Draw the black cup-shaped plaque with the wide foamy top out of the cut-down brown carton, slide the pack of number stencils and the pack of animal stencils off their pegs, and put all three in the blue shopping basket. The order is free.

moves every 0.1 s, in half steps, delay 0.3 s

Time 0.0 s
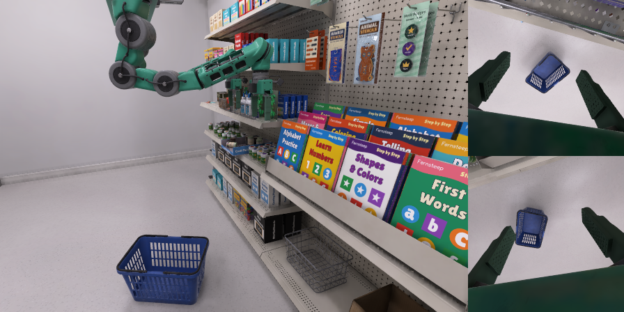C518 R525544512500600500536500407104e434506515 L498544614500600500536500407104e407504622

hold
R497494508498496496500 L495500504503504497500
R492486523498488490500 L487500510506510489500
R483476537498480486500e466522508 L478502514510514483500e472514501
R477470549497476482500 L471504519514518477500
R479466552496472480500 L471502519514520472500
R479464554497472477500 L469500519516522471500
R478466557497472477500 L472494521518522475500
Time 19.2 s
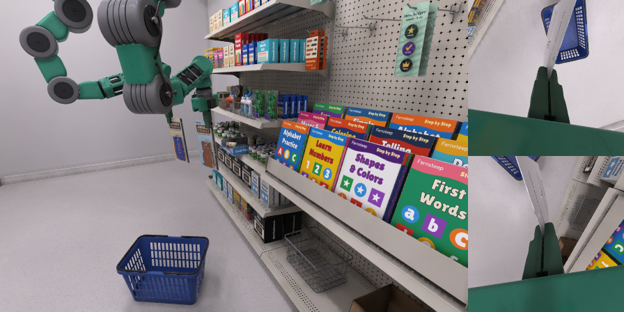C518 R471557517507599508559490580000e444511421 L422558555506599508441510420000e337509502

B506543560
B505536550
B504525535
B502511516
hold
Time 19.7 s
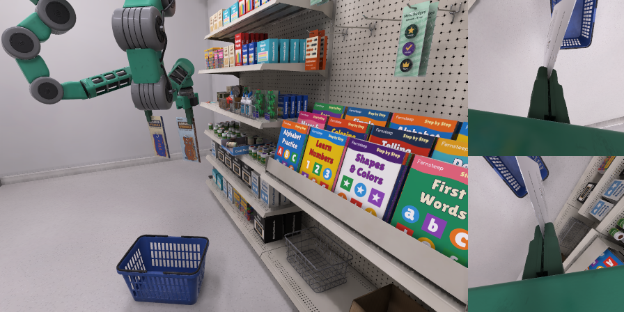C518 R443557547504599509541490591000e438511448 L386557573504599510459510409000e316509502

hold
hold
hold
hold
hold
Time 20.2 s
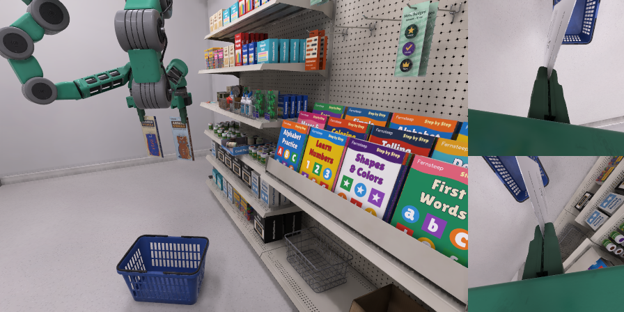C518 R440557550504599510538490592000e437511451 L382558574504599510462510408000e313509502

hold
R500502500 L500502500
R500508500e500510500 L500508500e500510500
R500518500e500518500 L500518500e500518500
R500524500e500526500 L500524500e500526500
R500530500e500530500 L500530500e500530500
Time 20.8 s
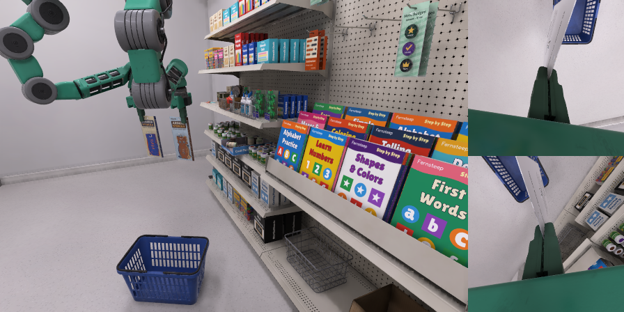C518 R440558550504599510538490592000e437511451 L382558574504599510462510408000e313509502

R500536500e500538500 L500536500e500538500
R500544500e500542500 L500544500e500542500
R500548500e500544500 L500550500e500544500
R500554500e499546498 L500554500e499546498
R500550500e500546500 L500548500e500546500
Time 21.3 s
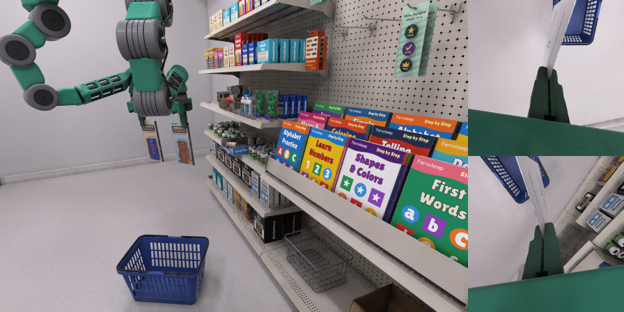C518 R440566550504599510538490592000e437520451 L382566574504599510462510408000e313518502

R500548500e500546500 L500546500e500546500
R500542500e500544500 L500542500e500544500
R500544500e500544500 L500546500e500546500
R500546500e500546500 L500548500e500546500
R500548500e500548500 L500548500e500546500
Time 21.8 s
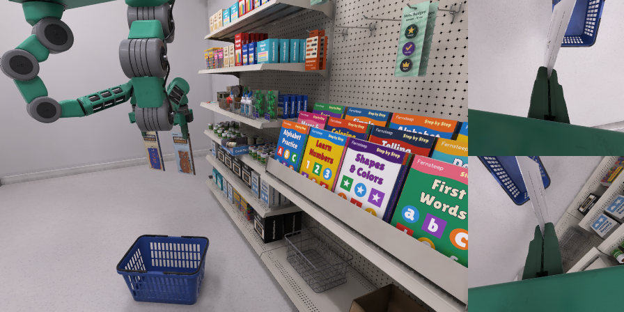C518 R440579550504599510538490592000e437532451 L382579574504599510462510408000e313530502

R500546500e500546500 L500544500e500546500
R500542500e500546500 L500542500e500546500
R500544500e500546500 L500544500e500546500
R500546500e500546500 L500546500e500546500
R500546500e500546500 L500546500e500546500
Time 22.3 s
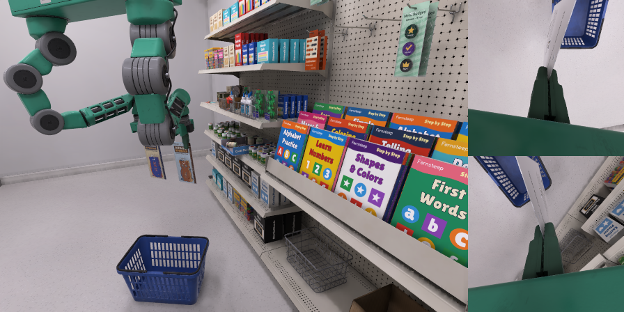C518 R440591550504599510538490592000e437544451 L382591574504599510462510408000e313542502

R500546500e500546500 L500546500e500546500
R500542500e500544500 L500544500e500544500
R500546500e500546500 L500546500e500546500
R500544500e500546500 L500544500e500546500
R500546500e500546500 L500546500e500546500
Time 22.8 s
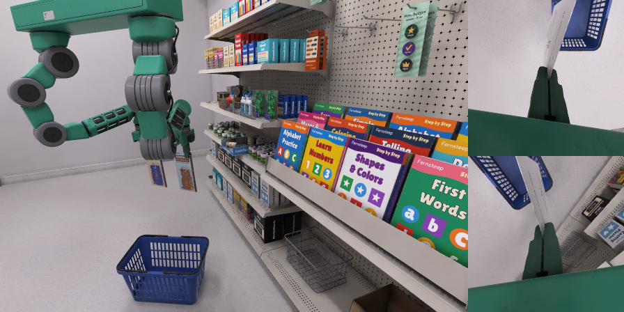C518 R440601550504599510538490592000e437553451 L382601574504599510462510408000e313551502

R500544500e500544500 L500544500e500544500
R500546500e500544500 L500546500e500544500
R500542500e500544500 L500542500e500544500
R500542500e500544500 L500542500e500544500
R500544500e500544500 L500544500e500544500
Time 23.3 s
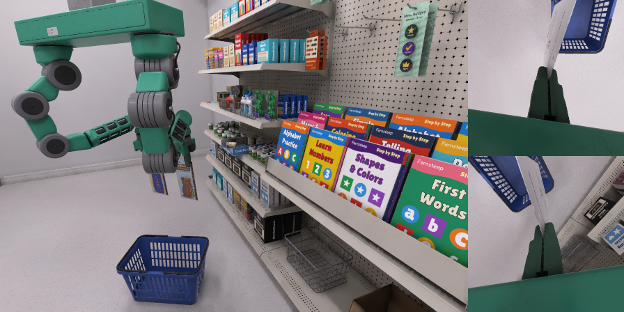C518 R440613550504599510538490592000e437565451 L382613574504599510462510408000e313563502

R500546500e500544500 L500544500e500544500
R500544500e500544500 L500544500e500544500
R500542500e500544500 L500542500e500544500
R500544500e500544500 L501544502e500546500
R500546500e500546500 L500546500e500546500
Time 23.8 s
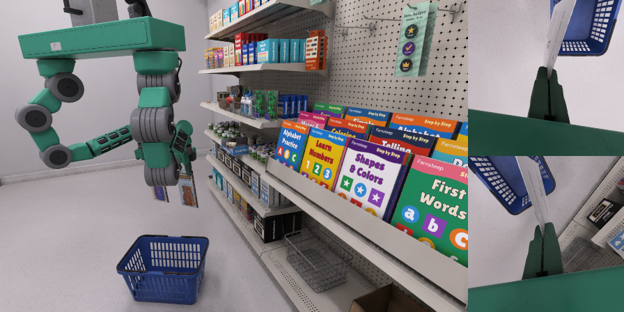C518 R440625550504599510538490592000e437576451 L382625574504599510462510408000e313574502

R500544500e500546500 L500544500e500546500
R500542500e500546500 L500544500e500544500
R500544500e500544500 L500544500e500544500
R500544500e500544500 L500544500e500544500
R500542500e501544502 L500540500e500544500
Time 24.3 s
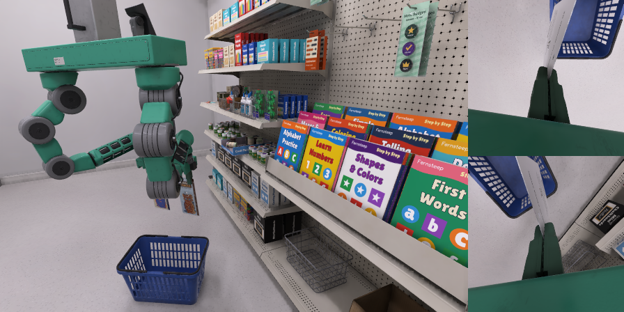C518 R440636550504599510538490592000e437588451 L382636574504599510462510408000e313586502

R500536500e501542502 L500536500e501542502
R500530500e501540502 L500530500e501540502
R500522500e501528502 L500522500e501528502
R500516500e501518502 L500516500e500518500
hold
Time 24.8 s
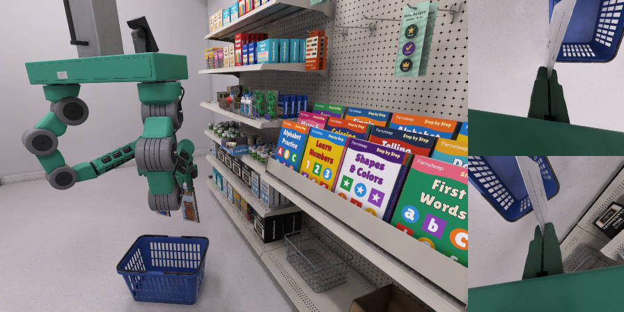C518 R440647550504599510538490592000e437599451 L382647574504599510462510408000e313597502

hold
hold
hold
R486524493506494500500 L497522484502494499500
R470550485512486497500 L494546466504486498500
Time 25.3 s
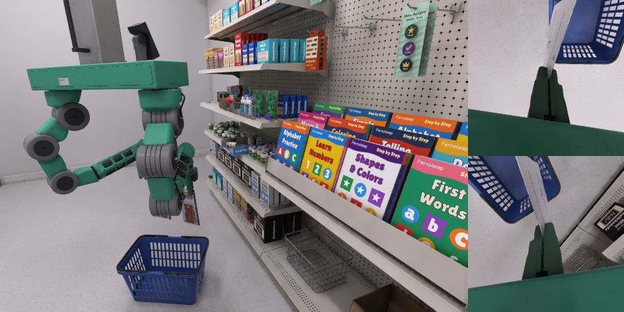C518 R440650550504599510538490592000e437603451 L382650574504599510462510408000e313601502

R453574472517480495500 L490570446504480498500
R446582469522478495500 L488580436504476498500
R446588470524478496500e524490455 L490586439506476498500e443506489
R449592476523478497500e552486452 L493592447506478498500e465504495
R457600481520480496500 L494598459504482498500
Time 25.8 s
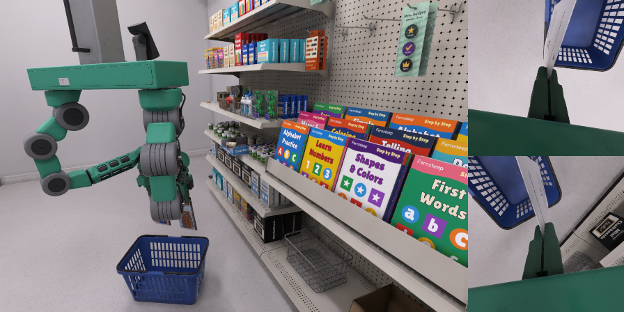C518 R433661547506598519529481594000e440603443 L381660567503599512472513405000e307602499

R466602486516484497500 L497600471504486498500
R475608493511490500500 L497606484502490499500
R485610500506494500500 L498606496
R493612505 L500608504
R499612507 L501606508
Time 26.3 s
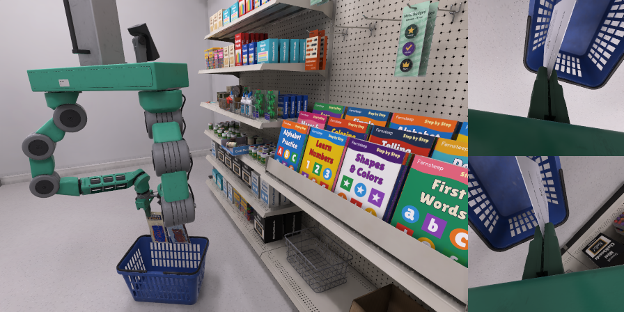C518 R422685541505594535512465593000e451602434 L379685555502599517488517402000e297603499

R501612508 L501606508
R501610508 L500606506
R500606506 L500602506
R500604506 L500598506
R500584506 L500580506
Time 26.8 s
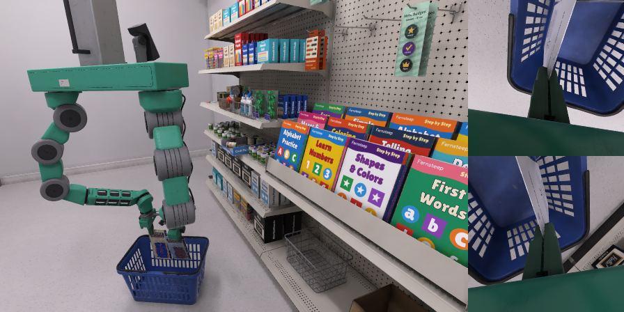C518 R421714543504593537510463592000e449608442 L379713556501599517489517402000e303609503

R502566504 L499564503
R500554500 L500550500
R499546498500500500540 L499542498502500499540
R499528498500500500540 L500528500502500499540
R500508500500500500540 L500510500500500500540
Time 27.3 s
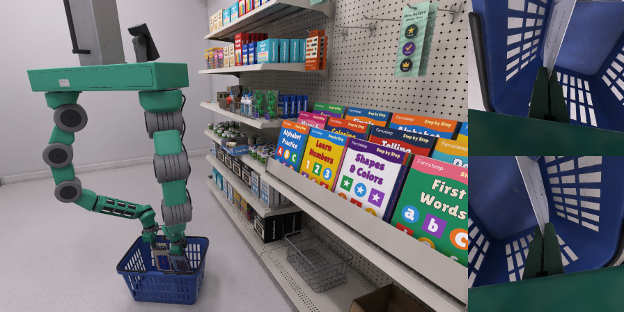C518 R421737544504593537510463592000e444614454 L379734558501599517489517402000e313614508

R500500500500500500540 L500500500500500500540
R500500500500500500540 L499498498500500500540
R499500498500500500540 L500500500500500500540
R500500500500500500540 L500500500500500500540
R500500500500500500540 L500500500500500500540
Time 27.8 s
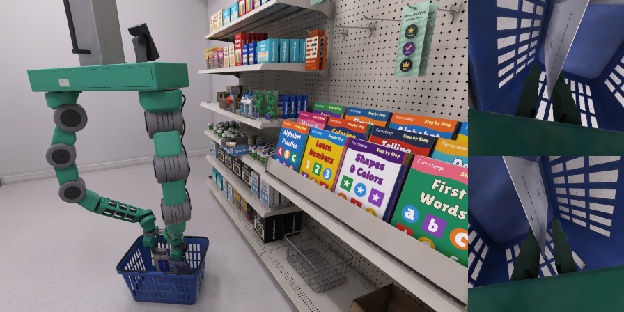C518 R421742544504593537510463592023e442616459 L379739558502598518489518402023e316615510

R501500502500500500538 L500500500500500500538
R500500500
hold
hold
hold
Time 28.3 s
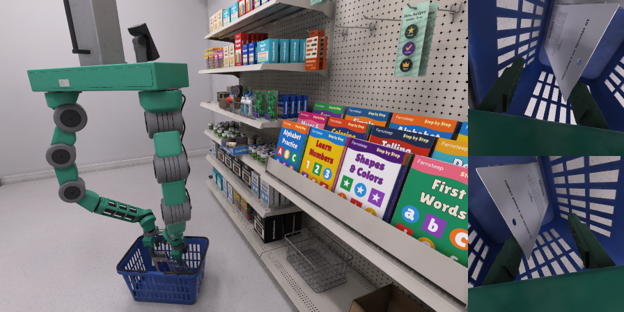C518 R421742544504593537510463592068e442616459 L379739558502598517489518402068e316615510

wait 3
R499502498 L500502496
R499508487498500501500 L498508479
R497516473496500502500 L496518458497500499500
R496520465494500500500 L494524444
R495522463494500500500 L494526440497500499500
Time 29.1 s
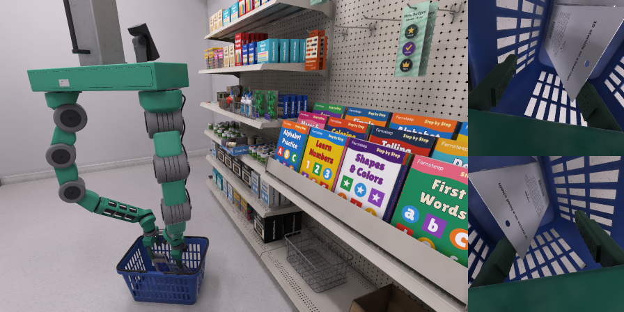C518 R421742544504593537510463592083e442616459 L379739557502598517489518402083e316615510

R495524467494500500500 L494528444498500501500
R498528468 L494532448496500502500
R497530473496500502500e494498518 L497534451
R500532474494500502500e490496522 L495538452
R497530477e490502524 L496540454497500499500
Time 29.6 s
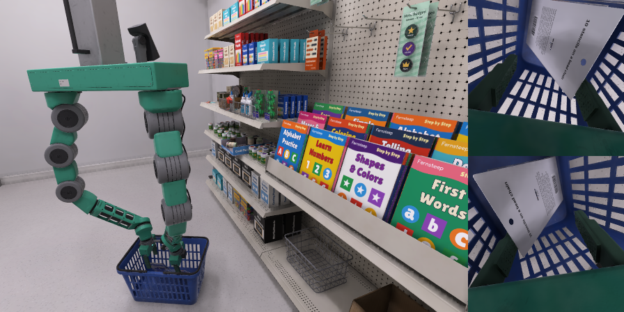C518 R420747536504594533511467594083e443616459 L377745544501599516489516402083e314615512

R496528480496500500500e493504518 L496538460
R497518488e494502511 L498522475
Re497500503 L498508490
hold
L498500501498500501500
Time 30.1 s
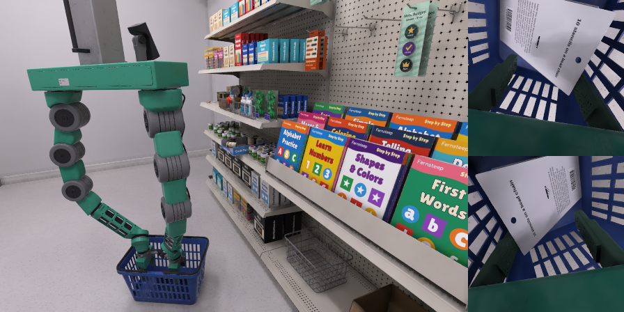C518 R419755529503596529511470595083e441616463 L376755533501599515489515402083e319616516

hold
hold
hold
hold
R502476504500498500500 L502474504
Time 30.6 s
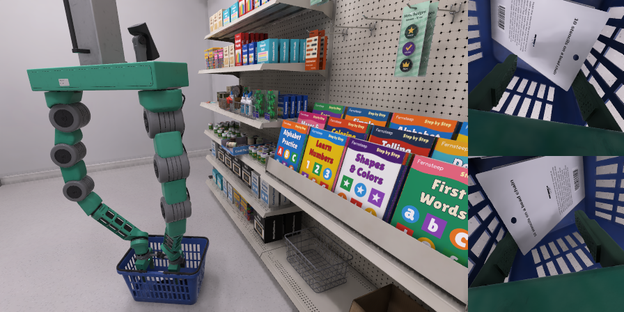C518 R419755529503596529511471595083e441616464 L376756531501599514489514402083e320616516

R500450506 L501448508
R501428508503500501500 L494426511502500499500
R501420508504500500500 L481418512
R501406513506500500500 L470408517502500499500
R500398515508500499500 L465400521504500498500
R504394516 L464396524504498500500
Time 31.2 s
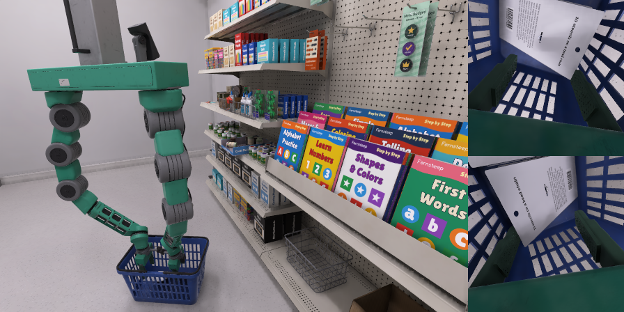C518 R420747530503596529510471595083e445614457 L376747533502599514489514402083e311614515

R510392513506502498500 L470394526504496498521
R519392509504504498500e515474444 L477396533504492498500e466474475
R526396504500506500500 L482396540505488496500
R536396502496508502500 L492396549503484492500
R540400498494510500500 L495398554503480492500
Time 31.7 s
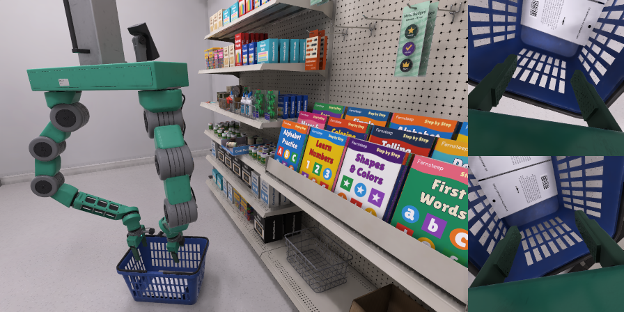C518 R420721533503594534511466593083e451607442 L368721538503599516490516402083e291605507

R546404496492512501500 L501400558505476491500
R550406496490514502500 L506402560505474491500
R552404495490514502500 L507402564504474490500
R552406494489514500500 L507406564502474490500
R551406492487512501500 L506406560503474492500
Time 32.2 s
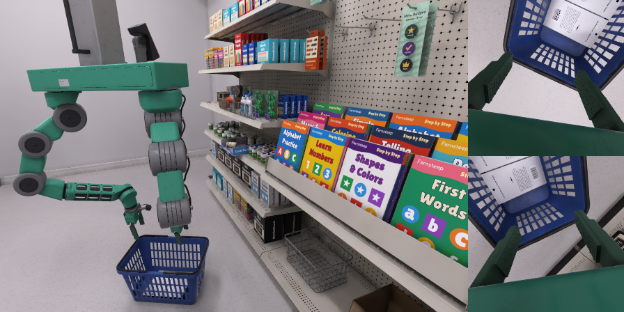C518 R429695533504595530518469594083e448600429 L366695550506598519506519402101e287597492

R551406492487512501500 L508404562505474491500
R552406494488514503500 L507404562504474490500
R550408494490514502500 L507404562502474490500
R543422493489512500500 L506404560502474490500
R534438494491508499500 L508402562502474490500
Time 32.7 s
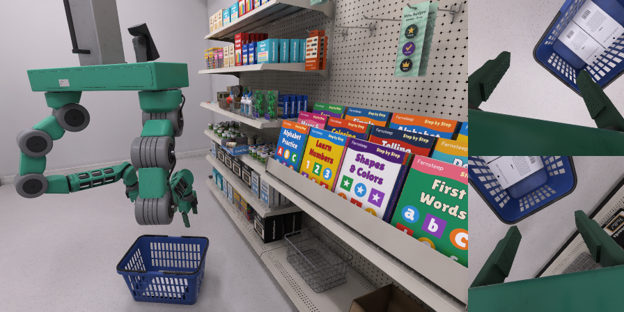C518 R442670531505598521529479593083e435595425 L368670565510597524530520407104e295596484

R521466498 L506404560502474490500
R508490499498502501500 L505408559503474492500
R500500500 L504420550503478492500
L505438539502484495500
L503466523501490497500
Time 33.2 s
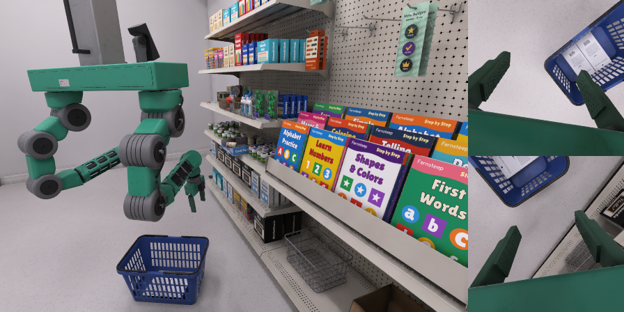C518 R451652530505599514537486592083e427594429 L370645581513595528553518417104e307600487

L501488508
hold
hold
hold
B501500499
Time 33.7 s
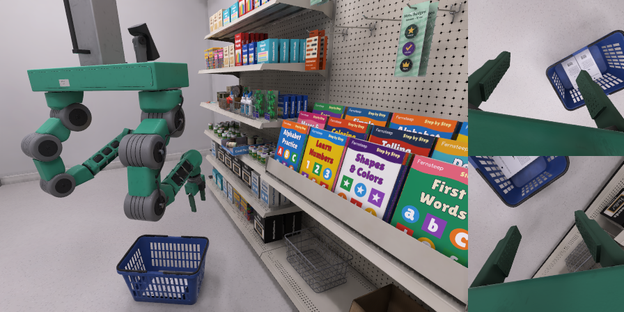C518 R451652530505599513537486592083e427594429 L370632590513594531564516425104e313602494

B507505492
B518513479
B530521464
B541528453
B547532446
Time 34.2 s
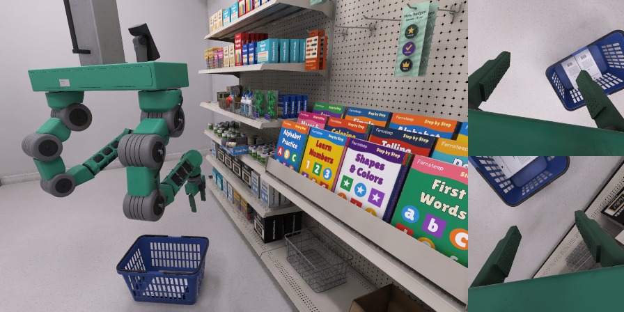C518 R452652530505599513540486591083e425594432 L373632592514594531562516423104e312602500

B548533445
B544530449
B536524459
B525516471
B512508485
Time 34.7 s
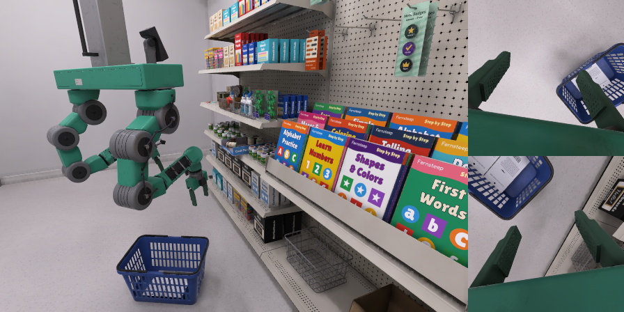C518 R453652547507599512556486582083e408594453 L386632623519594528547517413104e310602540

B506506491
B510514483
B520527468
B530538454
B536544447
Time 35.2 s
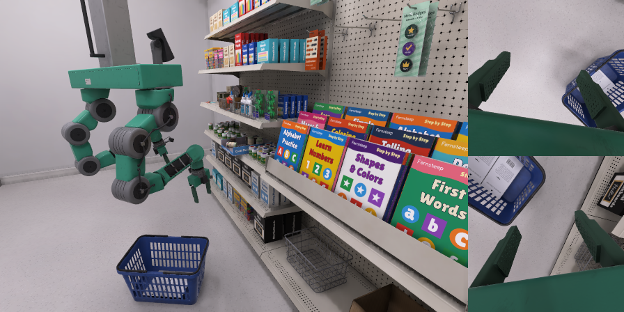C518 R454652550508599511561486578083e404594460 L393632630521594526541516410104e311602553

B537546445
B534543448
B529536455
B521526468
B511514483
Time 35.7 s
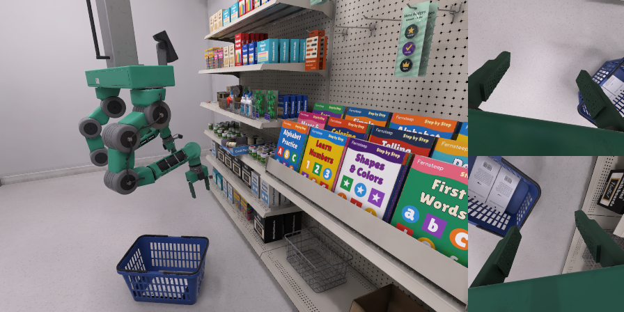C518 R450652565510599510574486566083e386594481 L404632654525594523524517404104e310602588

B504508490
B505513484
B511528469
B517542455
B521551446
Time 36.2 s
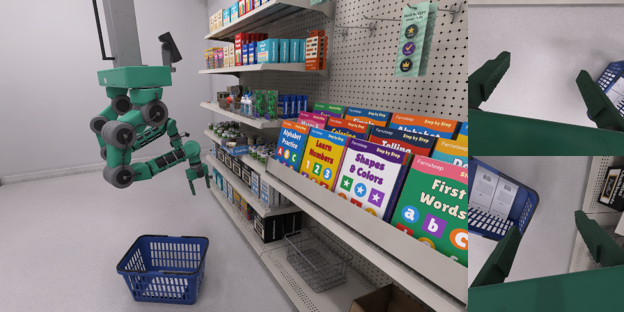C518 R450652570511599509579486559083e377594496 L411632663528594520515516403104e313602610

B523555442
B523553443
B519545451
B514533464
B508519479
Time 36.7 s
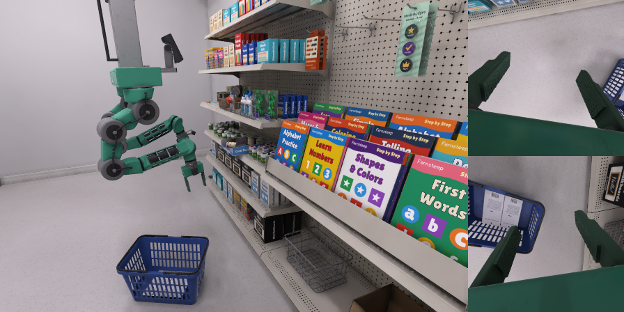C518 R442652582512599507589486544083e359594519 L421632681531594515498517401104e314602642

hold
hold
hold
hold
hold
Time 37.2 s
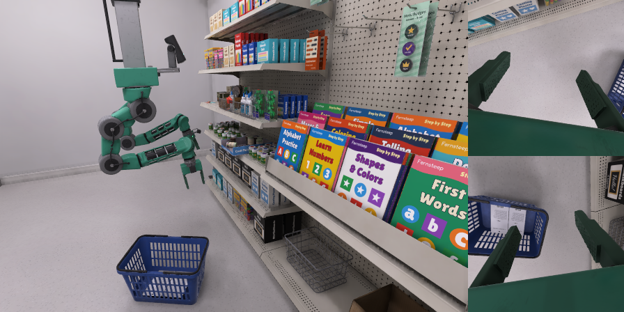C518 R439652589513599506592486536083e349594537 L428632689532594512489517402104e319602664

hold
hold
hold
hold
hold
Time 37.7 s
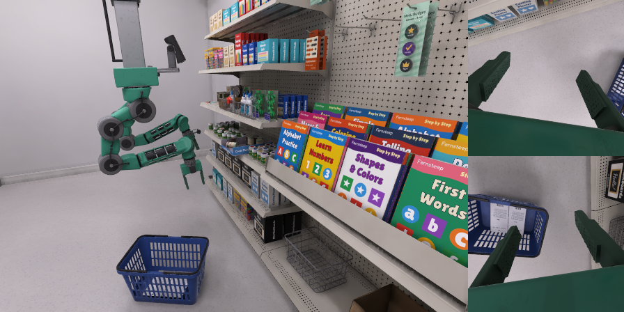C518 R439652588513599506592486536083e350594536 L427632688532594512489517402104e319602664

L509470507500496494500e511508500
Re500504500 L520440511499492487500e520514500
L529410516499490481500
L531398517498488479500
L533390521497486477500
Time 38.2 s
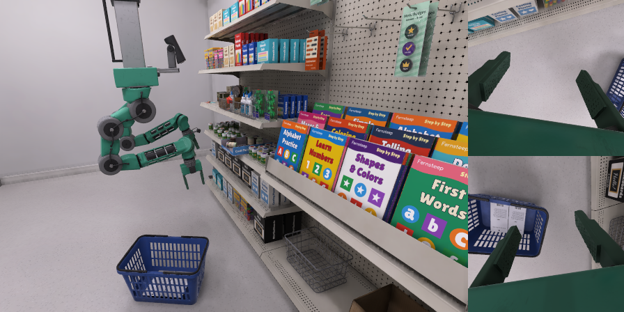C518 R439652588513599506592486536083e350595536 L429628688534593513491517402104e319602664

L533390521497486477500
L535388522498486475500
L535388520498486475500
L535386520499486477500
L533388521499486477500
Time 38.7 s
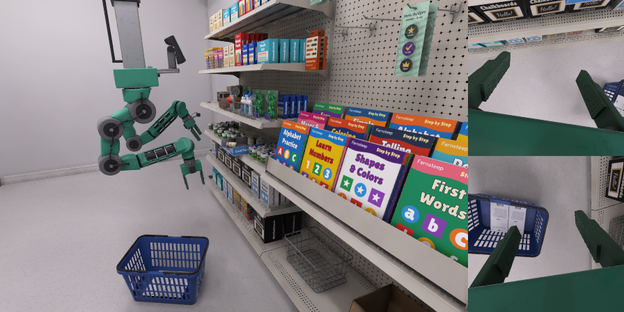C518 R439652588513599506592486536083e350595536 L437601693550585515505514401104e330604665

L533388523499486477500e566480518
L533390523496486476500e568476517
Re500496500 L533386521496486476500e569470521
Re500504500 L533388521498486475500e572470522
Re500506500 L536388524500486474500e572466522
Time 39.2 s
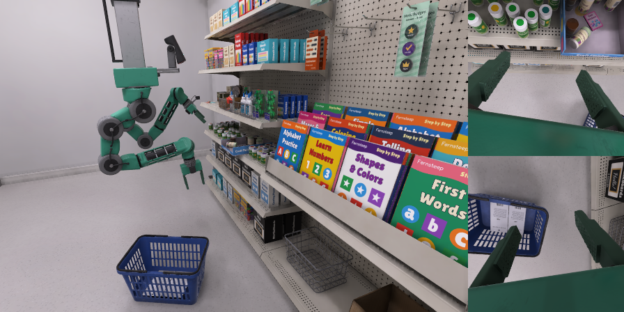C518 R439652588513599506592486536083e350594536 L446569699566572522522509403104e350600670

L543392525500488474500
L559400532502490473500
L576414535505492472500
L592434539507494471500
L596450538510498472500
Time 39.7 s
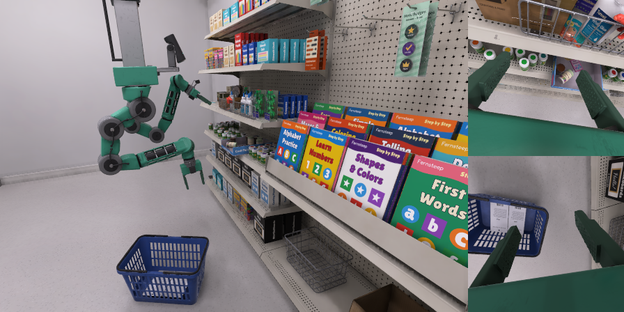C518 R439652588513599506592486536083e350594536 L455544704576558528533502406104e365593674

L586466533510500476500
L567474526507500482500
L539486516504500488500
hold
hold
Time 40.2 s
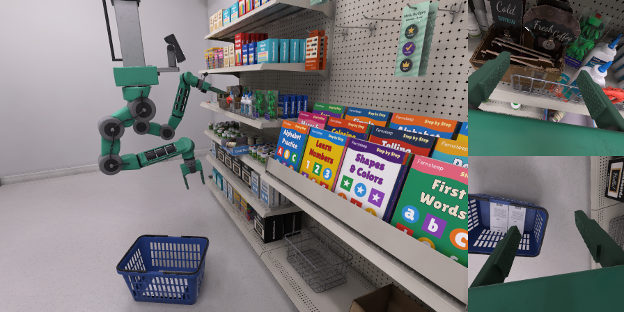C518 R440652588513599506592486536083e350594536 L477529714586538534537500407104e381590679

L499502498
hold
hold
L524512510502502499500
L546522517503502497500
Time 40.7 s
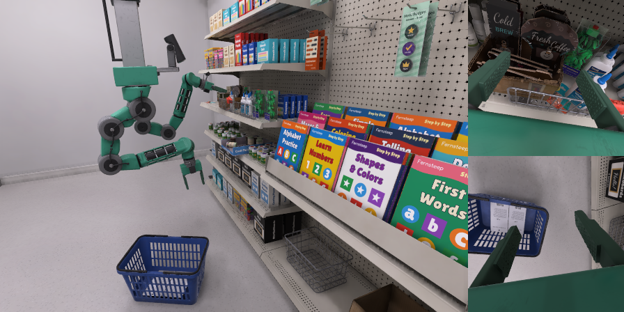C518 R439652587513599506592486536083e350594536 L481528715587534534537500407104e383590680

L563530521
L566528522502502495500
L561528520
L552524520501502497500
L543516514
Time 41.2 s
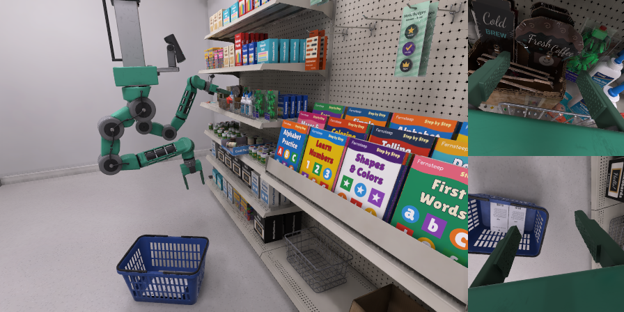C518 R439652588513599506592486536083e350594536 L492533719589532534535500406104e385591681

L537512515
L528504510
L518492507501500497500
L508486503504500490500
L498482501507500482500
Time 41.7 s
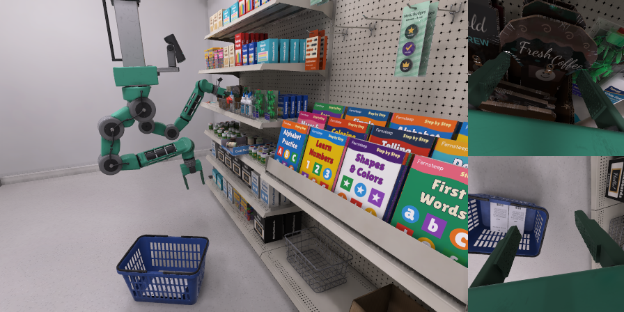C518 R439652588513599506592486536083e350594536 L502537722589531533534500406104e388591683

L492484497509500479500
L492482497509500479490
L499490498505500485490
L503494501501500493490
L503498501
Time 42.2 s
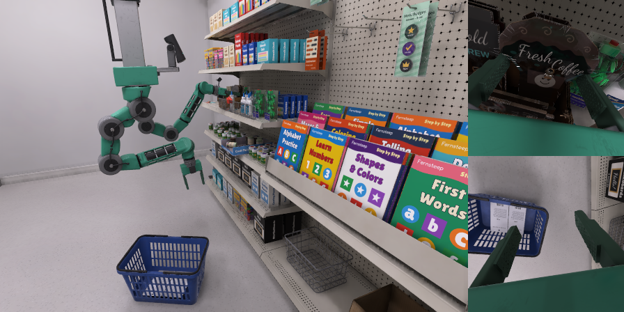C518 R439652587513599506592486536083e350594536 L503534723592518534535501406104e387593682

hold
L500500500500500500460
L500500500500500500490
L500500500500500500490
L500500500500500500490
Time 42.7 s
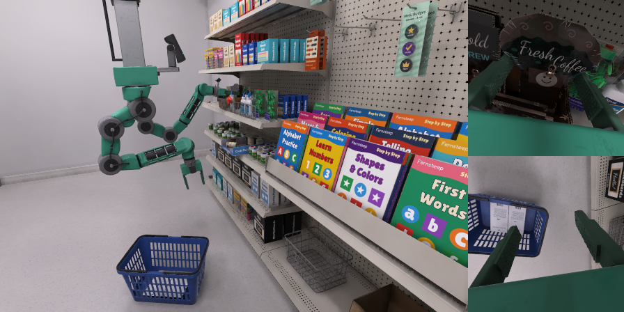C518 R439652588513599506592486536083e350594536 L503533723593513534535500406094e385595682

hold
L500500500500500500490
L500500500500500500473
hold
hold
